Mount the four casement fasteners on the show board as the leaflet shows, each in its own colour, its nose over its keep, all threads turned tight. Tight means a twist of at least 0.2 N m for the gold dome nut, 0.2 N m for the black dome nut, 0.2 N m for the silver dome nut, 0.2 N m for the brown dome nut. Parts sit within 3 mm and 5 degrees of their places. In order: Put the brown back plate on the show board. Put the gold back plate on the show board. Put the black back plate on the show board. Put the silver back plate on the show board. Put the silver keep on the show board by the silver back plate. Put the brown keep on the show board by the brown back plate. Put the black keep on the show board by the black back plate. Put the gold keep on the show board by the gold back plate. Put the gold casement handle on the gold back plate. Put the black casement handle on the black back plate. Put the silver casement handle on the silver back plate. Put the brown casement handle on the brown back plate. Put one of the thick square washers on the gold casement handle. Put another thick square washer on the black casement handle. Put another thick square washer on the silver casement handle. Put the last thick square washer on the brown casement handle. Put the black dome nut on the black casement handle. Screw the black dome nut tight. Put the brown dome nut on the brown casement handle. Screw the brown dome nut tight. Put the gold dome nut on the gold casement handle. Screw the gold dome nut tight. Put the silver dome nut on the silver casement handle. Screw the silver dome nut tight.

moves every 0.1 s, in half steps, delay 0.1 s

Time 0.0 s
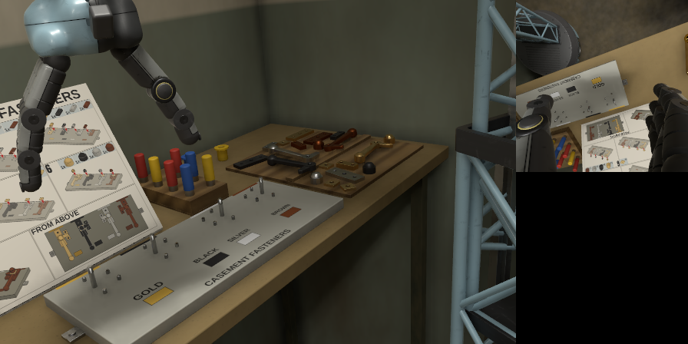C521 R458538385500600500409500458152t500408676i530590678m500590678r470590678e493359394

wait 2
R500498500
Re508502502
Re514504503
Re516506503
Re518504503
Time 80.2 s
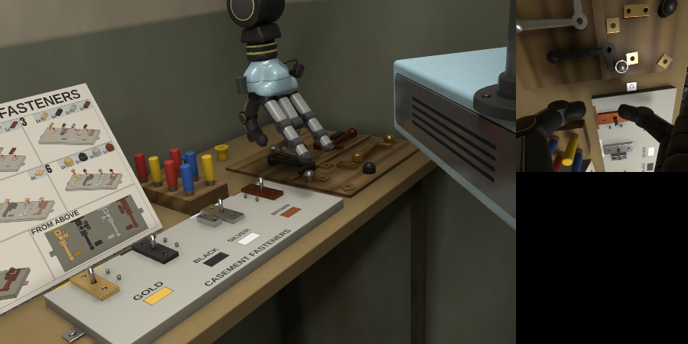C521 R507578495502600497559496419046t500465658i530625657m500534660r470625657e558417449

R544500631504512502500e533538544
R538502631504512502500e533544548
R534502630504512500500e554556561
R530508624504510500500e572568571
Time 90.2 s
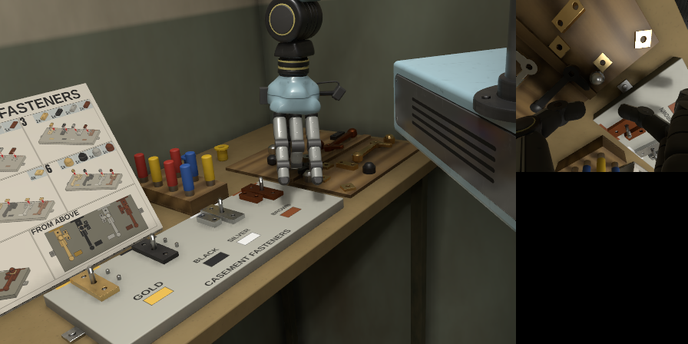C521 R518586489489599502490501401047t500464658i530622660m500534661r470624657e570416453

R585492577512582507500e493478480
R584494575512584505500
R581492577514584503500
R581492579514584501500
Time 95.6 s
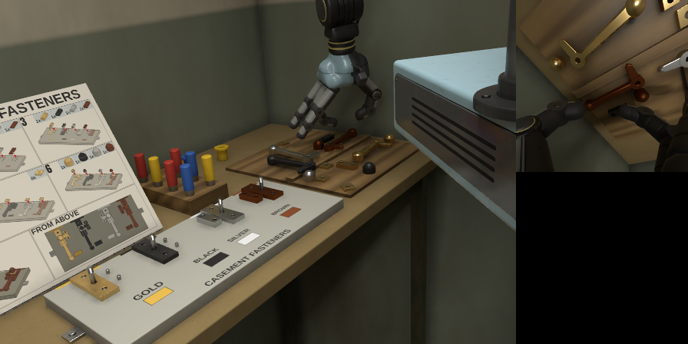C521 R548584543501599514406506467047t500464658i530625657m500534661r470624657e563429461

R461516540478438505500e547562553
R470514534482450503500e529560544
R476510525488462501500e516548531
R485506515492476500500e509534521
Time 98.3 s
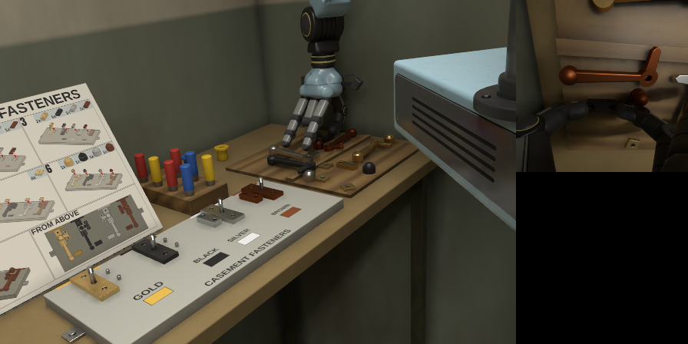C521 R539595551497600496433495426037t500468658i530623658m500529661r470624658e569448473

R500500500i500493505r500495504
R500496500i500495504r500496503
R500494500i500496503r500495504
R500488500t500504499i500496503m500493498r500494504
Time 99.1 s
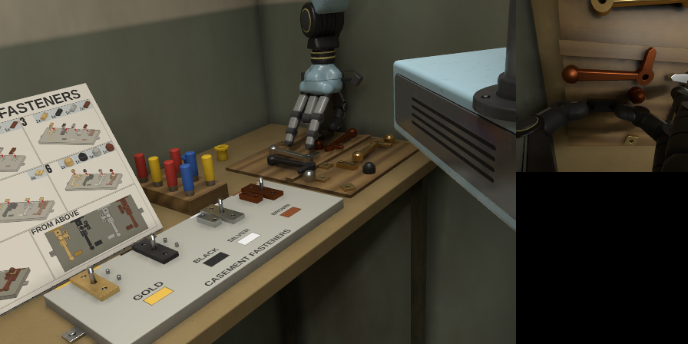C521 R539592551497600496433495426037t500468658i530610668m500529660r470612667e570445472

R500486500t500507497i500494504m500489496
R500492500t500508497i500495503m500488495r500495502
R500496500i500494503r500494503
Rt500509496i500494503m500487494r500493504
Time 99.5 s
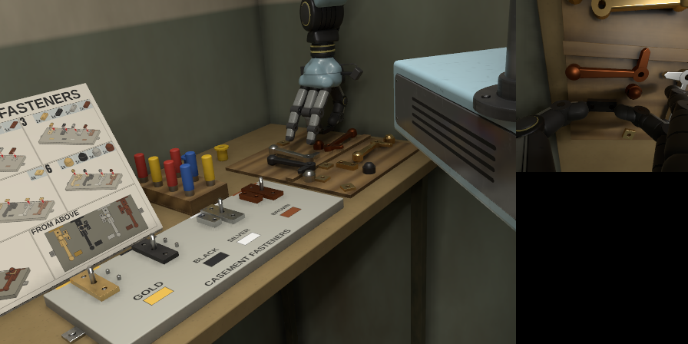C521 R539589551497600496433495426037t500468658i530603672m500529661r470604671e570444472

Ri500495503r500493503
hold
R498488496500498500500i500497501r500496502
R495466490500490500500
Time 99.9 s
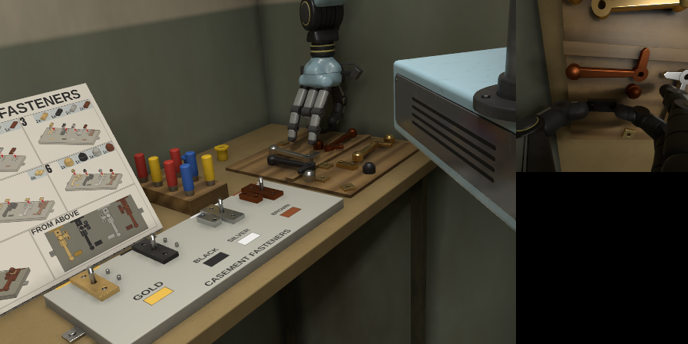C521 R539589551497600496433495426037t500468658i530597675m500529660r470596675e570443471

R486448469500482500500
R476444438500474500500
R462456407500468500500e487428453
R449472385498464500500e479432449
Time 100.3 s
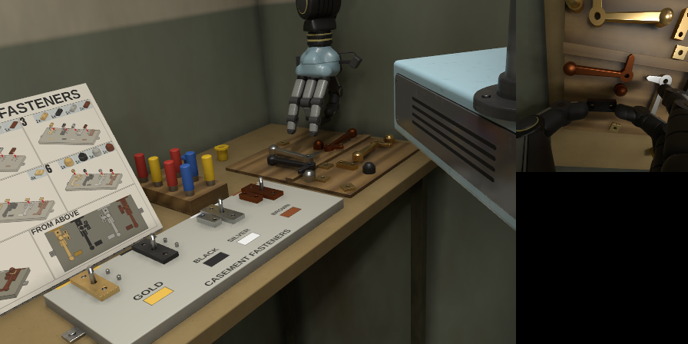C521 R535579543497600496445495417037t500468658i530595676m500529660r470595676e570431464

R446488374498462500500e477442450
R444496370498460500500e477448454
R444498370498460500500e475454456
R440498370498460500500e471460456
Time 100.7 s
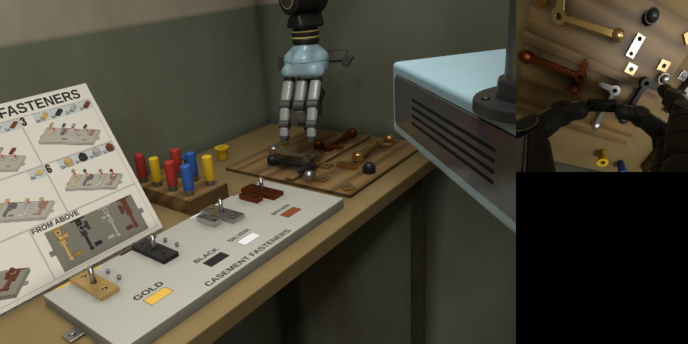C521 R524577517498600496469495405037t500468658i530595676m500529660r470595676e565420454

R438500372498460500500
R434500374498460500500
R429498377498460500500
R425500379498460500500
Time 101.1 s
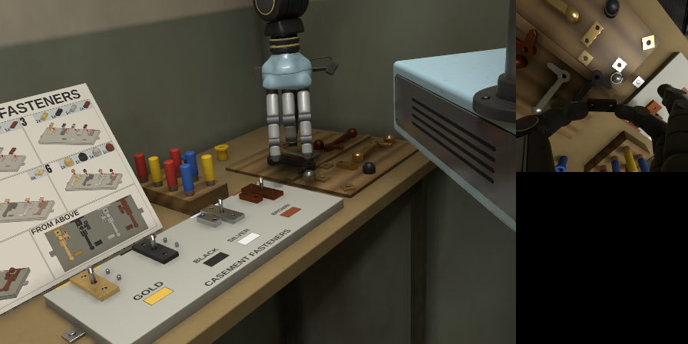C521 R512577491500600495497495400037t500468658i530595676m500529660r470595676e558413445

R423498381498460500500
R419500383498460500500e444492459
R413500388498460500500e440496458
R406500392498460500500e438502460
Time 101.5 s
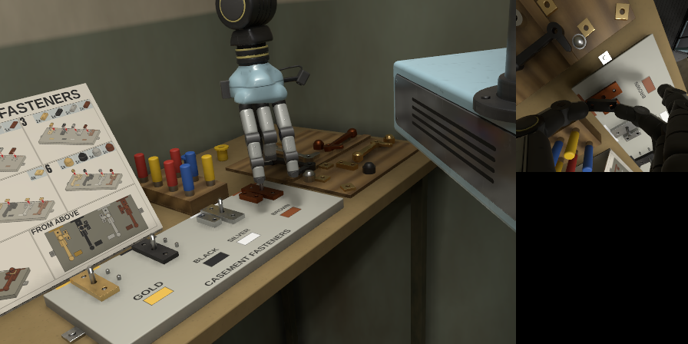C521 R496577467501600495526494404037t500468658i530595676m500529660r470595676e547411437

R404498396498460500500
R404498398498462500500
R404504400498462500500
R408510406498464500500
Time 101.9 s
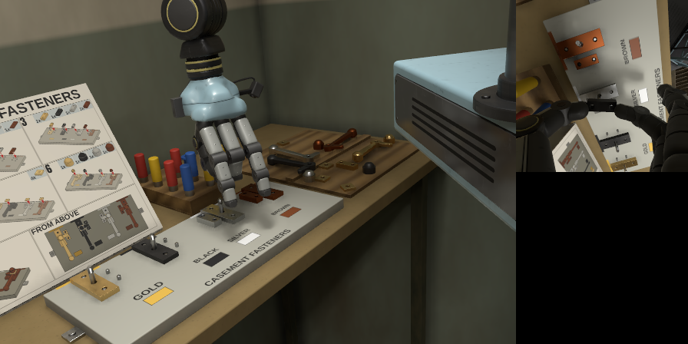C521 R476577446503600494551493414037t500468658i530595676m500529660r470595676e535413429

R421520419498468500500
R438530436500472500500
R457536455500478502500
R476538474500484502500
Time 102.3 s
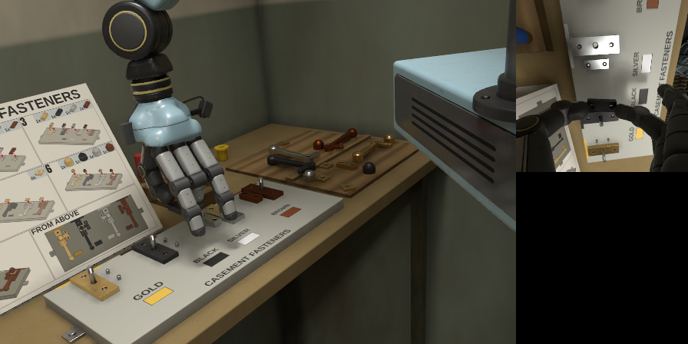C521 R461582430506600495569492428037t500468658i530595676m500529660r470595676e524420426

R491528491500492502500
R498516498500496500500e488510497
R500504500e494502496
Re498500496
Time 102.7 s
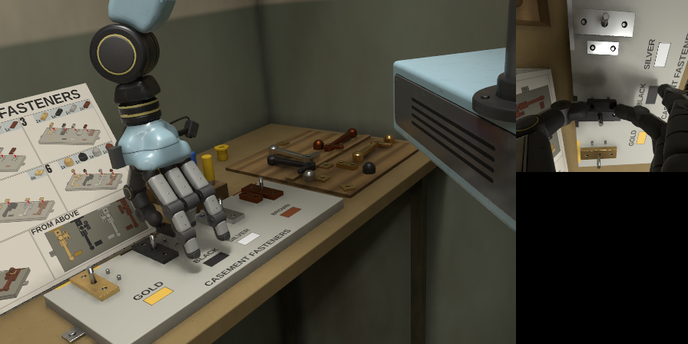C521 R459587428506600495573492432037t500468658i530595676m500529660r470595676e521423426

hold
hold
hold
R500502500
R500506500
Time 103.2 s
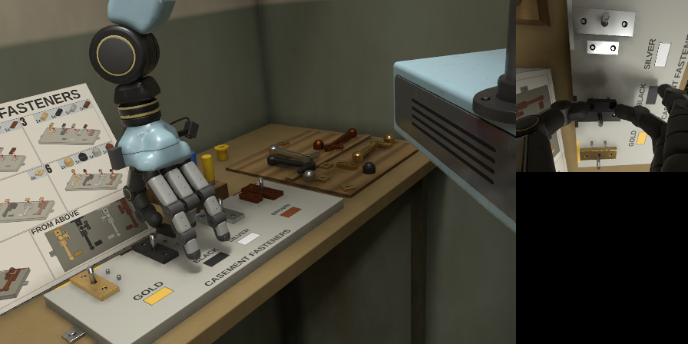C521 R459587428506600495573493432037t500468658i530595676m500529660r470595676e521423425

R500510500
R500510500
R500512500500498500500
R500512500
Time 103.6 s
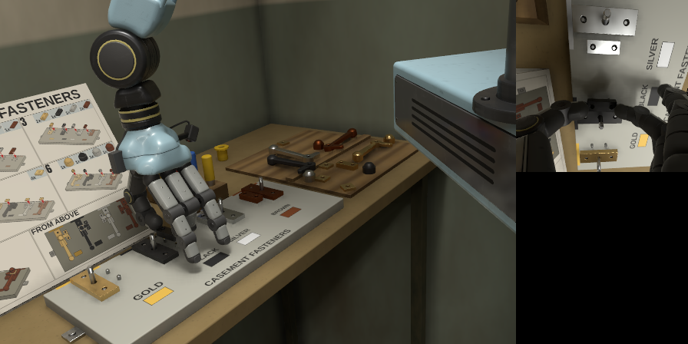C521 R459589428505600495573493432037t500468658i530595676m500529660r470595676e519425426

R502512500
R502510500
R502508500
R500504500
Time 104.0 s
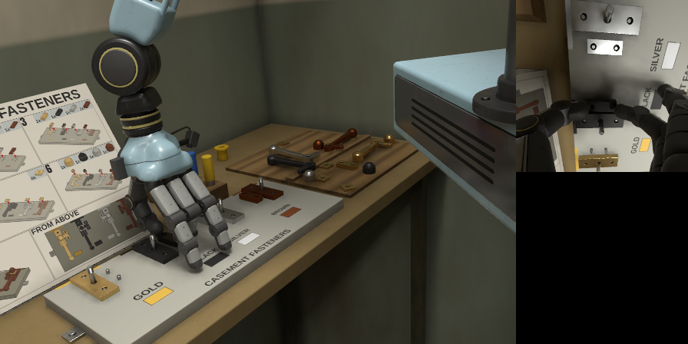C521 R459592428506600495574492433037t500468658i530595676m500529660r470595676e518426426

hold
hold
Rt500504498m500493498
Rt500500501m500499500
Rt500499500m500501500
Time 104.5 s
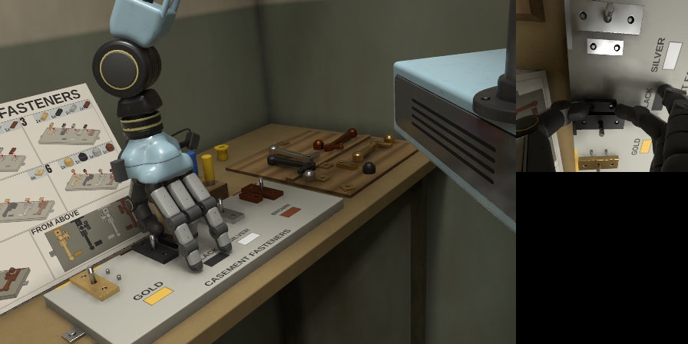C521 R459592428506600495574493433037t500468658i530595676m500529661r470595676e518426426

hold
Rt500498500m500502500
Rt500498500m500502500
Rt500498500m500502500
Rm500502500
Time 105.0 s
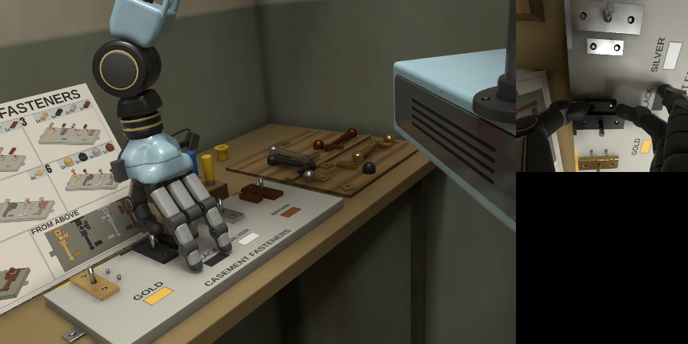C521 R459592428506600495574493433043t500466658i530595676m500532661r470595676e518426426

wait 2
R502490500500504502500t500498500m500502500
R506470502500510502500
R521454515500522504500i500508496r500508496
R542450533500534504500i500518490m500500499r500517491
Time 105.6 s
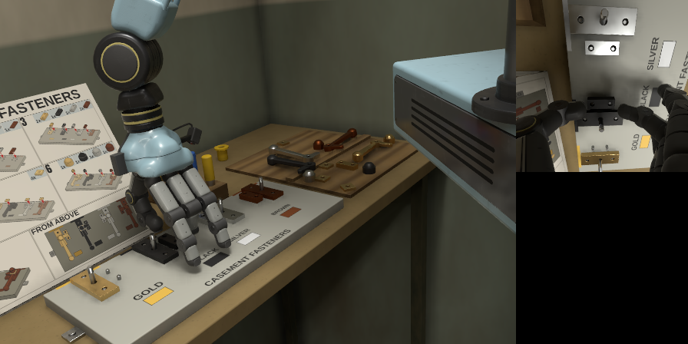C521 R460587429504600495569494428046t500464658i530597675m500534661r470597675e522422426

R569458552500546506500i500520488r500517490
R590470568502556508500i500518488r500516489
R606484577502560508500i500511492r500514490e566456510
R609492579502562508500i500508494r500510492
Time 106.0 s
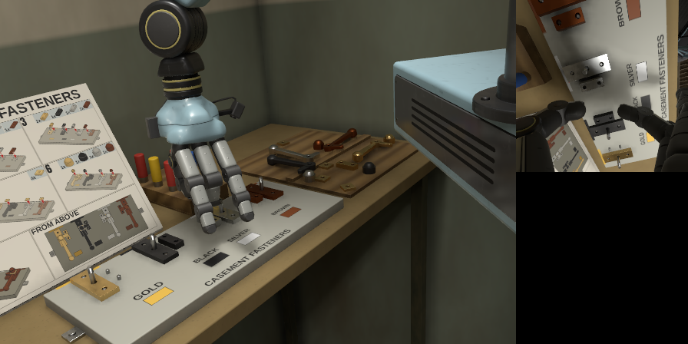C521 R477581442496600496538497407046t500464658i530620661m500533660r470618662e535412428

R609498579504562508500r500506495
R609500581506564506500i500502498
R609500581506564504500
R607500581506564504500i500501499r500501499
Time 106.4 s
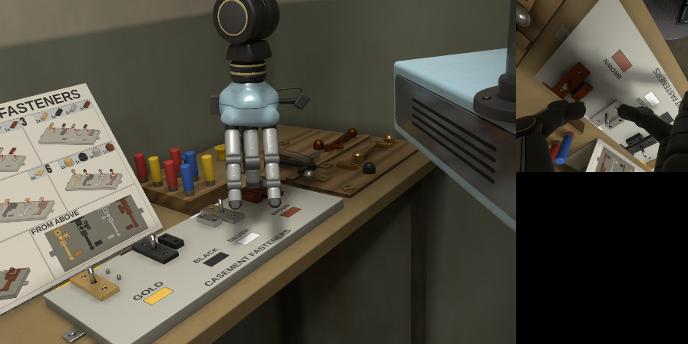C521 R499580458491600502493501400046t500464658i530622660m500533660r470624658e547407431

R607500579508564504500i500504496
R607500579508562504500
R607500579510562503500
R607500581510564501500
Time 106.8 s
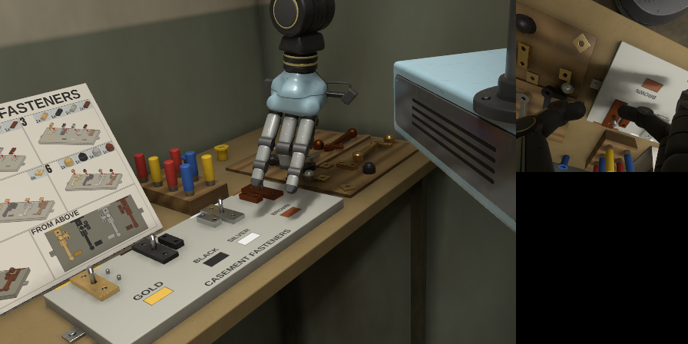C521 R521580475490599511450505414046t500464658i530622659m500533660r470624657e555405434

R605500579510564501500
R605500579510564501500
R607500581510564499500
R605500579508564496500
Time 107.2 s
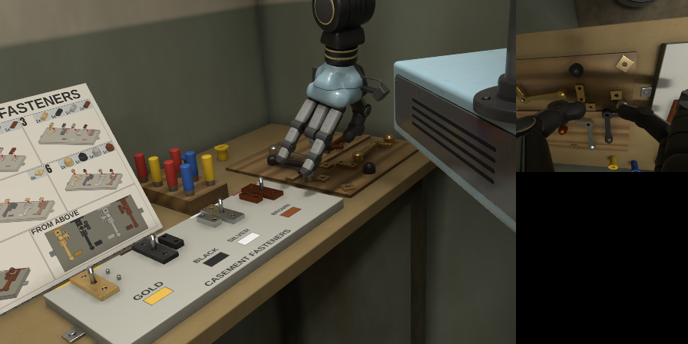C521 R543580492497598520417509445046t500464658i530622660m500533660r470624657e557405436

R600500576508562496500
R594500572508558495500
R582502563506550494500e461528510
R565504554506542494500e461528512
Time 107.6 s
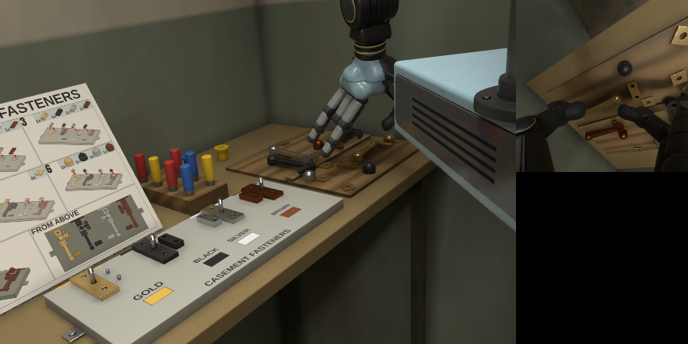C521 R562580506508597524402512484046t500464658i530622660m500533660r470624657e554409439

R552508541504532496500e465528512
R538508530504524496500e471524510
R523508517502514496500
R509504509502506498500
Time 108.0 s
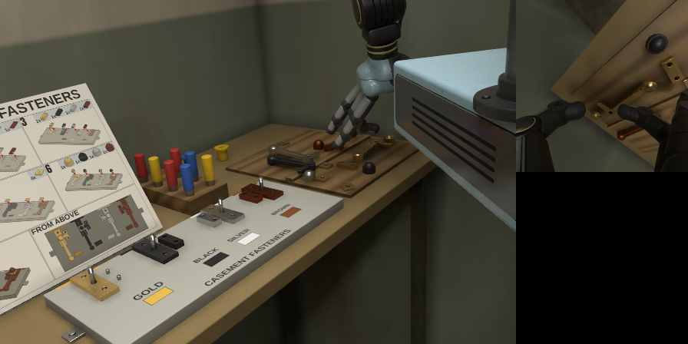C521 R571582513514596524401514503046t500464658i530622660m500533660r470624657e550414442

hold
hold
hold
hold
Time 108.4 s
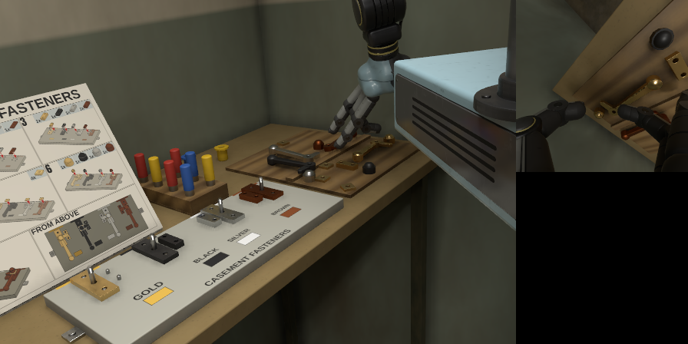C521 R571582514515596525401514503046t500464658i530622660m500533660r470624657e549414442

R501514488500502500500
R501526480
R499530478
R501524486
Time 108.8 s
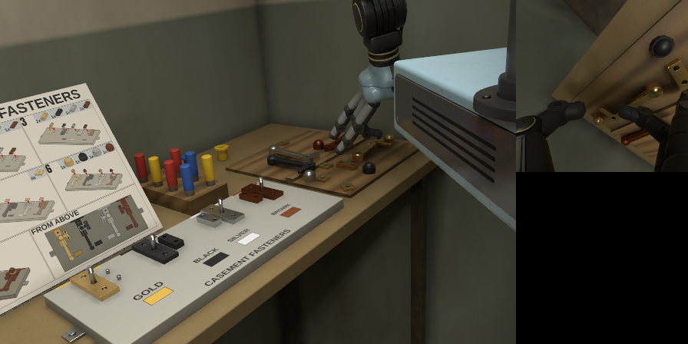C521 R571586511515596524401515504046t500464658i530622660m500533660r470624657e549416443

R502522492
R504522500
R505514508i500502498
R509506515i500502498
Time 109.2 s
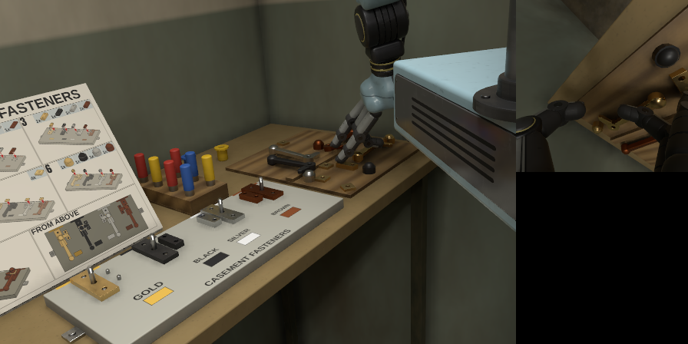C521 R572590510514596524401513504046t500464658i530624658m500533660r470624657e551418446

R509506521i500503497
R507502520500500496500
R505496514i500503497
R504486508i500501499
